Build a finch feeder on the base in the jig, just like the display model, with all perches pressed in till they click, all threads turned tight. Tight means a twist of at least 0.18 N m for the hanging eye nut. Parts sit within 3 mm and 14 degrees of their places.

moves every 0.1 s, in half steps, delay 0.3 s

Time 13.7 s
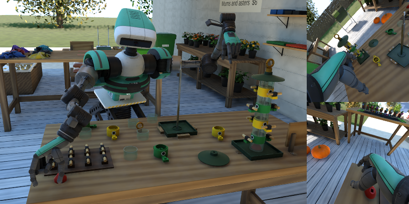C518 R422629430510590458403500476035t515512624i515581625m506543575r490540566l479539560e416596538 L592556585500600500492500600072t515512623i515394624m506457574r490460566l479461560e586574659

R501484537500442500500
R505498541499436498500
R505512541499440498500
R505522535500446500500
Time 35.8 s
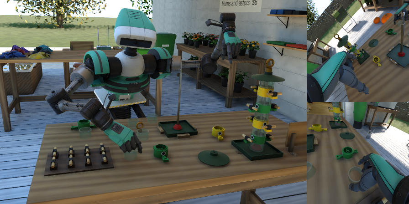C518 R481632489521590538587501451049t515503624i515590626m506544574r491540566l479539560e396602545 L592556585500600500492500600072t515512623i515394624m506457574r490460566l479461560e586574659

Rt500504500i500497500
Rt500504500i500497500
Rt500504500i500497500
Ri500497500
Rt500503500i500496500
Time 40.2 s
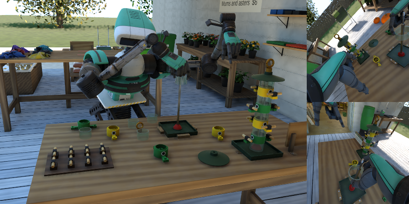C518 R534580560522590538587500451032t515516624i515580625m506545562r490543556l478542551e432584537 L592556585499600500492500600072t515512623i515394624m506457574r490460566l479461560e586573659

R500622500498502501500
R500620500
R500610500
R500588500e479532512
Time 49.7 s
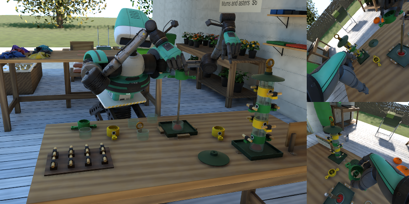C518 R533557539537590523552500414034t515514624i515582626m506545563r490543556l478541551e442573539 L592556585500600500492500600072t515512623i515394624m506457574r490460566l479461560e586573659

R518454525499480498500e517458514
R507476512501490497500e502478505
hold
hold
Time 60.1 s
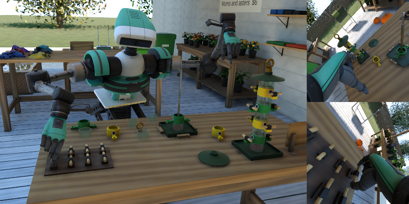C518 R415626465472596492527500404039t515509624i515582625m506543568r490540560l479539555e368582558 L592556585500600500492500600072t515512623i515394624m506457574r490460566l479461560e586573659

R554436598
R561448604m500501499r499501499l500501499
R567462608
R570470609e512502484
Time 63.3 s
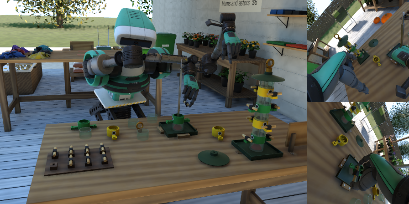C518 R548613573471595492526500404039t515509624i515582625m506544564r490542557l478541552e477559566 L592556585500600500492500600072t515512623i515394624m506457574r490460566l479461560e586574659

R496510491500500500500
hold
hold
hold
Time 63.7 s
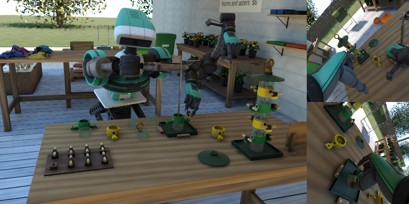C518 R547618563472596492527500404039t515509624i515582625m506544564r490542557l478541552e474563561 L592556585500600500493500600072t515512623i515394624m506457574r490460566l479461560e586573659

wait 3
R497504499501496502500
R497510499499494503500
R497512499499494503500e499518494
R500510500499496503500e500520496
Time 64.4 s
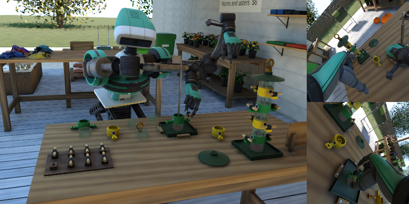C518 R547619563471595492527500404039t515509624i515582625m506544564r490542557l478541552e474563561 L592556585500600500492500600072t515512623i515394624m506457574r490460566l479461560e586573659

R500510500e500520496
R500508500
R498510501
R500508500
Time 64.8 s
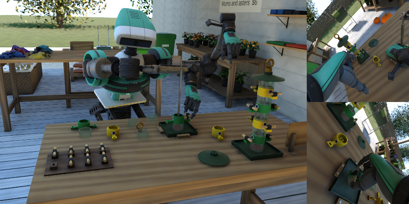C518 R547621563470595490530500405039t515509624i515582625m506544564r490542557l478541552e474566560 L592556585499600500492500600072t515512623i515394624m506457574r490460566l479461560e586574659

R500508500
R500506500
hold
hold
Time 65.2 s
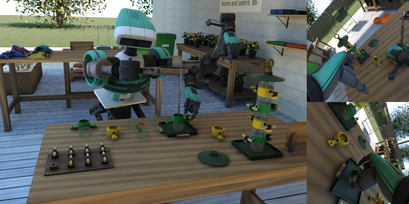C518 R547623563470595490530500405039t515509624i515582625m506544564r490542557l478541552e474568560 L592556585500600500492500600072t515512623i515394624m506457574r490460566l479461560e586574659

hold
R499498498500504500500
R500500496500508500500t500506500i501494500r500501500
R501500497500508500500t500502500i500498500r500501500
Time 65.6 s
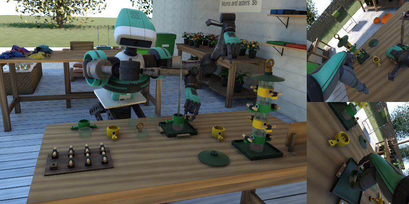C518 R547624563470595490530500405039t515509624i515582625m506544564r490542557l478541552e474568560 L592556585500600500493500600072t515512623i515394624m506457574r490460566l479461560e586574659

Rt500499500i500501500r500499500
Rt500499500i500501500r500499500
Rt500498500i500502500
Rt500497500i500502500
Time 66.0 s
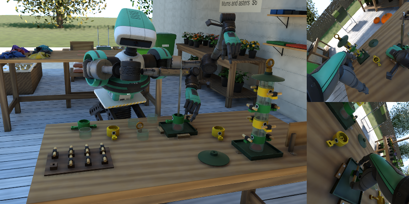C518 R547624562469595492526500403040t515508624i515583625m506544564r490542557l478541552e475568561 L592556585500600500492500600072t515512623i515394624m506457574r490460566l479461560e586574659

Rt500496500i500504500
Rt500498500i500504500m500499504r500500502l500499501
Rm500500506l501497503
Rm500499507r500499506l500498505
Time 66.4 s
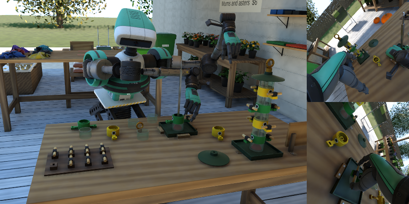C518 R547624562469595492526500403045t515505624i515586625m506544564r490541557l478541552e475568561 L592556585500600500492500600072t515512623i515394624m506457574r490460566l479461560e586574659

R500496500i500501500m500500505l500500504
R498484501m500500504r500500502l501500503
R498472505r500500502l501500502
R491472524r500500502
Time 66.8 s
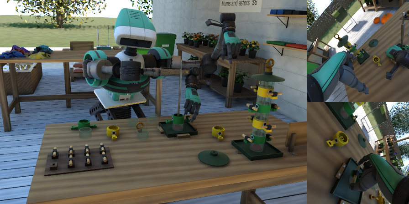C518 R547624562469595492526500404047t515504624i515588625m506543572r490540563l478539556e475568561 L592556585500600500492500600072t515512623i515394624m506457574r490460566l479461560e586574659

R484484544l500500502
R481496556r500500502
R482504554e506498508
R488512536
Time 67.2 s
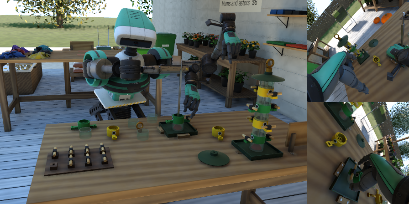C518 R545619567470595492526500404047t515504624i515589626m506544574r490540565l479539559e475566561 L592556585500600500493500600072t515512623i515394624m506457574r490460566l479461560e586574659

R494520516
R498528505
R499532503503500501500i501498500
R497530499i503497501
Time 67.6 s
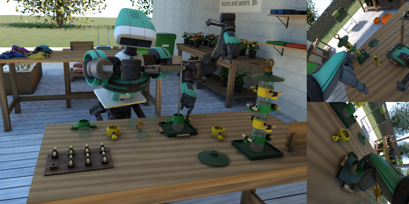C518 R543621574470595491526499404048t515504624i514591625m506544574r490540566l479539559e476567562 L592556585500600500493500600072t515512623i515394624m506457574r490460566l479461560e586573659

hold
Ri505494502
Ri506493502
R498522495i506492502
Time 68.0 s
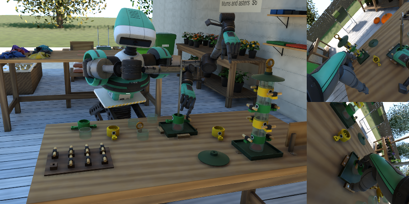C518 R543622575471595488527496404049t514504624i512593624m506544574r490540566l479539559e477567563 L592556585500600500492500600072t515512623i515394624m506457574r490460566l479461560e586574660

R498502490i507492502
R499480487i507492502
R499464492i505492501
R494454507i501497500e493474499
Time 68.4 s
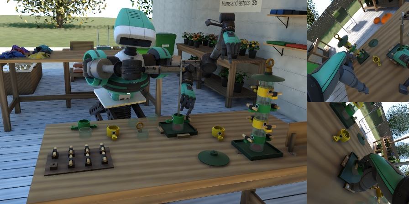C518 R543621575470595488526496404048t514505624i514591625m506544574r490540566l479539559e477567563 L592556585500600500493500600072t515512623i515394624m506457574r490460566l479461560e586574659

R475456528504500498500i497503499e488458499
R453466543i497505499e481446495
R424480531501500497500e459446477
R401492509501500497500i499502500e439448461
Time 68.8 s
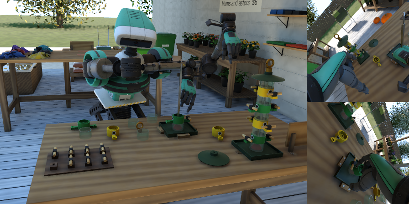C518 R541614576470595492526500404045t515504624i518585626m506544574r490540566l479539560e475562562 L592556585499600500493500600072t515512623i515394624m506457574r490460566l479461560e586573659

R390500474502500495500e409434453 Le500502500
R389502446504500494500e387422456
R397498421503502492500e374424466
R409494407503502492500e366452465
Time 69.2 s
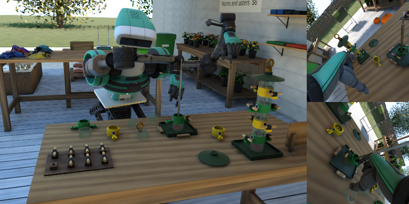C518 R523611578473596492527499404047t515504624i515589625m506544574r490540566l479539560e463550555 L592556585499600500493500600072t515512623i515394624m506457574r490460566l479461560e586574659

R423492396504500489500e363486462
R435490389504500489500
R444486383503500488500
R449486380504500485500
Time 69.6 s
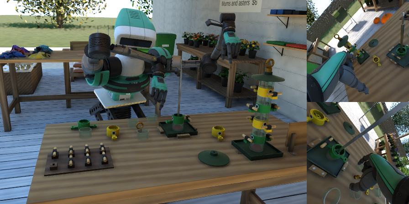C518 R505610560480598495526500404047t515504624i515589625m506544574r490540566l479539560e435540547 L592556585499600500492500600072t515512623i515394624m506457574r490460566l479461560e586574659

R453486379504500485500
R454488381504500485500
R451492388502500486500
R448500403501502488500
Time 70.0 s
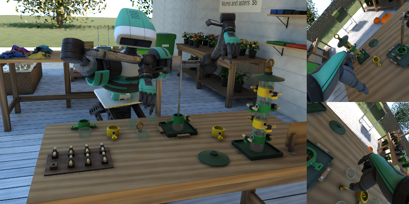C518 R494608536490600498527501404047t515504624i515589625m506544574r490540566l479539560e409547543 L592556585499600500493500600072t515512623i515394624m506457574r490460566l479461560e586574659

R455504428500502491500
R466506454499500494500
R482504479
hold
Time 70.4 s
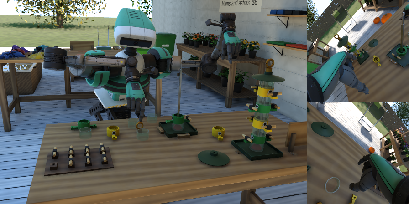C518 R484608516499600501526501403047t515504624i515589625m506544574r490540566l479539560e393556545 L592556585500600500493500600072t515512623i515394624m506457574r490460566l479461560e586574659

hold
hold
hold
R498496501 L498498501
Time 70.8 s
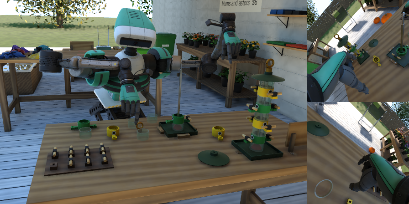C518 R482608513500600500527500404047t515504624i515589625m506544574r490540566l479539560e390558545 L592556585500600500492500600072t515512623i515394624m506457574r490460566l479461560e586573659

R499488503e500502500 L499488503e498494496
R499472503e499504498 L497472503e493482494
R499458503499500498500e500498500 L495456504497500499500e489466494
R498446501e499488503 L496444506e486454498
R496444502e503486503 L498444505e484452494
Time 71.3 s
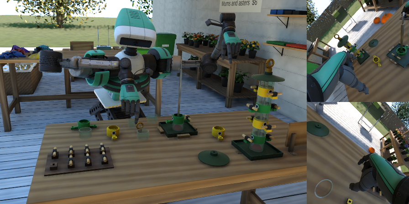C518 R482607514500600500527500404047t515504624i515589625m506544574r490540566l479539560e390558545 L592554585499600500492500600072t515512623i515394624m506457574r490460566l479461560e586572658

R501448502e504480505 L501450502e485450496
R502456499e503474507 L501456497e486452502
R500458500e503470507 L501456497e486452504
R498460501e501472508 L500458500e488456503
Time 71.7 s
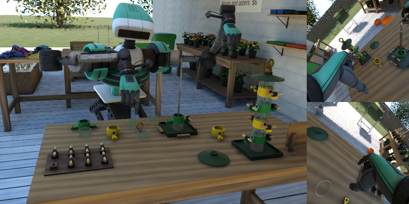C518 R482595514501600500526499404047t515504624i515589625m506544574r490540566l479539560e390555546 L591543586500600499493501600072t515512623i515394624m506457574r490460566l479461560e582562657

R498464501e503476507 L500464500e488460503
R502462499e503476507 L502462499e488458503
R502460499e506474508 L499460498e487456501
R500462500e504476509 L499462498e487458501
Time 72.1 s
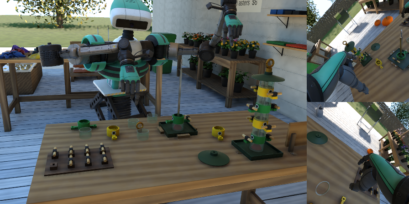C518 R482586514501600500526500404047t515504624i515589625m506544574r490540566l479539560e390549548 L591534586500600499493501600072t515512623i515394624m506457574r490460566l479461560e580552658

R500460500e506478508 L502462499e487456501
R500462500e508484508 L502462499e487458499
R499470498e509490509 L501470497e488464499
R502484499501500502500e509500509 L501482497e489474500
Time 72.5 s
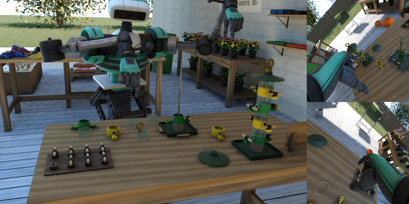C518 R482578514501600500527500404047t515504624i515589625m506544574r490540566l479539560e391544549 L592526585500600499493501600072t515512623i515394624m506457574r490460566l479461560e577543658

R499498498e509512505 L503496497503500501500e495490498
R500504500e504514500 L501502497e497500497
hold
hold
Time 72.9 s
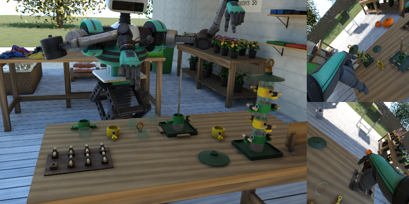C518 R482573514500600500527500404047t515504624i515589625m506544574r490540566l479539560e393544551 L592520585500600499493501600072t515512623i515394624m506457574r490460566l479461560e575537658

hold
R486506489t501501500i500499500
R472520471t501505500i500494500m500500499r500500498l500500499
R452540451t501500500i500499500m500500501r500501500l501500500
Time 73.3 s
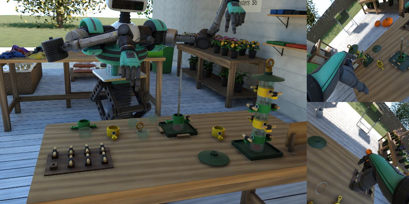C518 R482574513500600500526500404047t515504624i515589625m506544574r490540566l479539560e393545551 L592521584499600500493500600072t515512623i515394624m506457574r490460566l479461560e575538657

R438554440t500499500r500500501
R427566434m500500501r500500501l500500501
R425572435
R423576435
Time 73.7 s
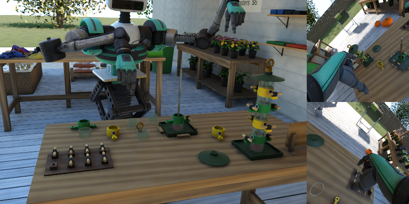C518 R476580507500600500527500404044t515506624i515586625m506544574r490541566l479539559e386547554 L592521585499600500493500600072t515512623i515394624m506457574r490460566l479461560e575538657

R422576438
R422576438499500498500e467502519
R420576437e476502515
R420574437e483506512
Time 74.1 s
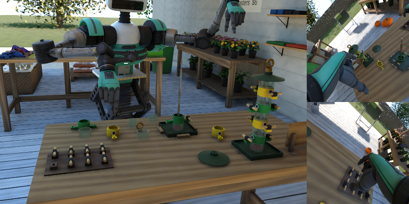C518 R460595493500600501527501404046t515505624i515588625m506544575r490540566l478539560e377549558 L592521585499600500493500600072t515512623i515394624m506457574r490460566l479461560e575538657

R419572440
R422564443
R429554444
R444540457
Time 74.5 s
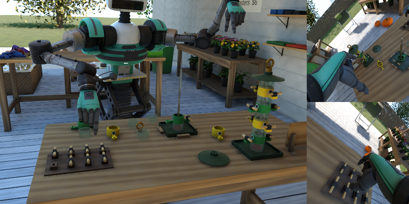C518 R444611480500600501527500404046t515505624i515588625m506544575r490540566l478539560e374550560 L592521585499600500493500600072t515512623i515394624m506457574r490460566l479461560e575538657

R463526470
R481512487
R494502496
hold
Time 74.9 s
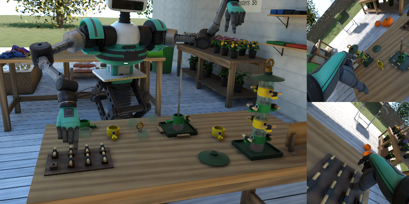C518 R431621471501600501527501404046t515505624i515588625m506544575r490540566l478539560e375553560 L592521585499600500493500600072t515512623i515394624m506457574r490460566l479461560e575538657

hold
hold
hold
hold
R500524500
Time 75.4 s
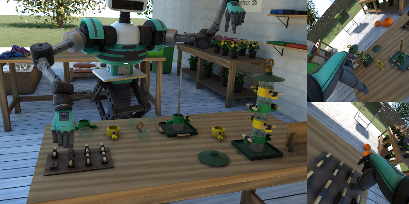C518 R429622469500600500527500404046t515505624i515588625m506544575r490540566l478539560e375553560 L592521585499600500493500600072t515512623i515394624m506457574r490460566l479461560e575538657

R499546498
R500554500
R500540500498500501500t500502500i500497500
R501520502t500505500i500495500
R498506501i500495500
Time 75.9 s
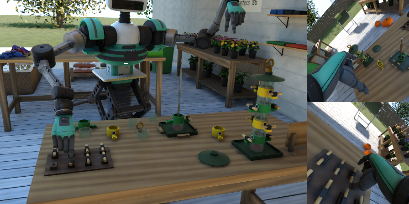C518 R428630469500600500527500404046t515505624i515588625m506544575r490540566l478539560e377556560 L592521585499600500493500600072t515512623i515394624m506457574r490460566l479461560e575538657

Rt500504500i500495500
Rt499500500i500499500
Rt500505500i500495500m500500498r500500498l501500499
Rt500507500i500493500m500500497r500500497l501500497
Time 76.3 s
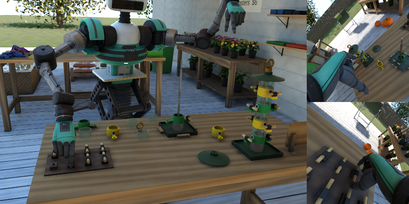C518 R428632469500600500527500404040t515509624i515583625m506544575r490540566l478539560e378557560 L592521585499600500493500600072t515512623i515394624m506457574r490460566l479461560e575538657

R500492500t501508500m500500497r500500497
R501484502i501493500m500500497r500500497l501500497
R501472502m500500497r500500497
R504466505m500500497r500500497l500500498
R518464521m500500497r500500497l500500498
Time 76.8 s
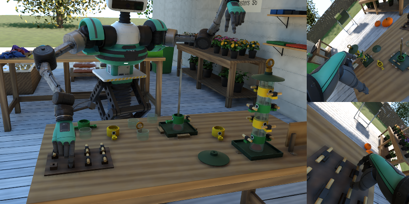C518 R428632469500600500527500404039t515509625i515582626m506544572r490540563l479539557e377557560 L592521585499600500493500600072t515512623i515394624m506457574r490460566l479461560e575538657

R536466541
R559468564i500493499m500500497r500501498l500501498e483480505
R574470579
R585476587
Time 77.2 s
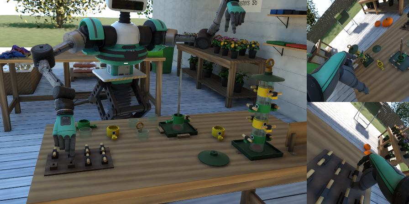C518 R431625471500600499527499404039t515509625i516582626m506544568r490540560l479539554e374554561 L592521585499600500493500600072t515512623i515394624m506457574r490460566l479461560e575538657

R586482591m500501499r499501499l500501499
R589488592
R589492592
R591494591
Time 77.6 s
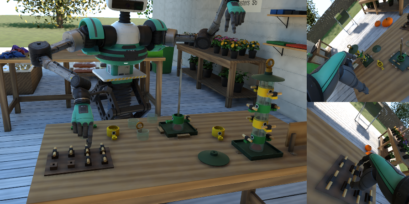C518 R446619488500600499527499404039t515509625i515582625m506544565r490541558l479540553e373552562 L592521585499600500493500600072t515512623i515394624m506457574r490460566l479461560e575538657

R592494588e544520481
R592498588e554522478
R593500586
R593500586
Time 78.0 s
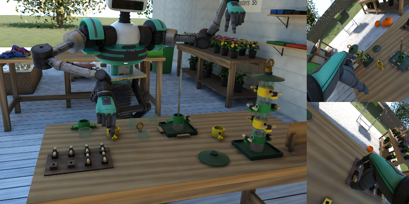C518 R465618506500600499527499404039t515509625i515582625m506545565r490542558l478541552e379557559 L592521585499600500493500600072t515512623i515394624m506457574r490460566l479461560e575538657

R593500588
R593502588e589530489
R594502585
R596500582
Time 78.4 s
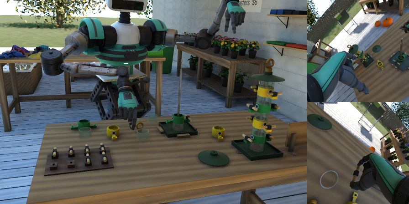C518 R484618524500600499527499404039t515509625i515582625m506545565r490542558l478541552e394563555 L592521585499600500493500600072t515512623i515394624m506457574r490460566l479461560e575538657

R596500582
R593500577e602518514
R585498568e595510517
R564500550e573506516
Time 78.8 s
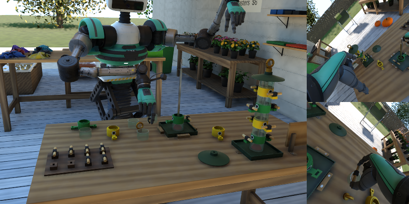C518 R504618542500600499527499404039t515509625i515582625m506545565r490542558l478541552e414569556 L592521585499600500493500600072t515512623i515394624m506457574r490460566l479461560e575538657

R541504534
R520504515
hold
R500500500
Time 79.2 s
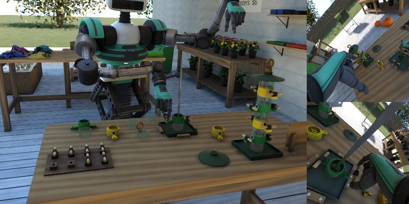C518 R519618554500600499527499404039t515509625i515582625m506545565r490542558l478541552e430571559 L592521585499600500493500600072t515512623i515394624m506457574r490460566l479461560e575538657

hold
hold
hold
hold
R498502501
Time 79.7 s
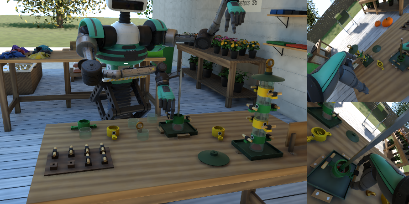C518 R521619555500600499527499404039t515509625i515582625m506545565r490542558l478541552e431571559 L592521585499600500493500600072t515512623i515394624m506457574r490460566l479461560e575538657

R498506501501498502500
R499510503
R499512503
R501512502502500499500
R500510500
R500510500
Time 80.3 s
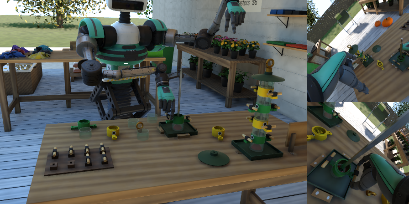C518 R521620556499600500528500404039t515509625i515582625m506545565r490542558l478541552e431572560 L592521585499600500493500600072t515512623i515394624m506457574r490460566l479461560e575538657

R500512500
hold
hold
Rt499507499r500501500
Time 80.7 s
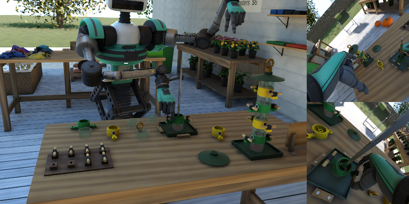C518 R521623556500600501528501404039t515509625i515582625m506545565r490542558l478541552e430573560 L592521585499600500493500600072t515512623i515394624m506457574r490460566l479461560e575538657

R498500501
hold
Rt500503500i500497500
Rt501500501i500501500r500499500
